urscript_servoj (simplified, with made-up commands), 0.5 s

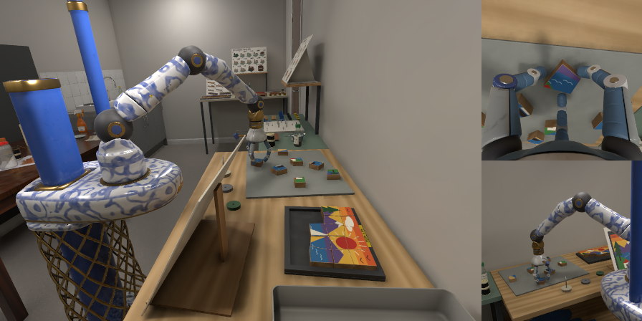R joints -36 51 3 79 -2 50 -29, 495 340 39, -2 0 -100, 38 93 0, 56, tips 0 -36 146, 31 18 147, -31 18 146. Torso joints 589. Base. Camera 525 -754 448, -9 93 -35, 100 7 -6
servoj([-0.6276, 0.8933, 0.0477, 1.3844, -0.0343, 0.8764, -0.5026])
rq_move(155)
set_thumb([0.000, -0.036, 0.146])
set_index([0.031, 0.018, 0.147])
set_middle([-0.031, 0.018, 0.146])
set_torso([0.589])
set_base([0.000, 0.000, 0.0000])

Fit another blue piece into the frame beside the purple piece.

servoj([-0.6287, 0.8992, 0.0469, 1.3892, -0.0359, 0.8653, -0.5019])
rq_move(205)
set_thumb([0.000, -0.026, 0.145])
set_index([0.019, 0.011, 0.144])
set_middle([-0.019, 0.011, 0.144])
set_base([0.000, 0.000, 0.0003])
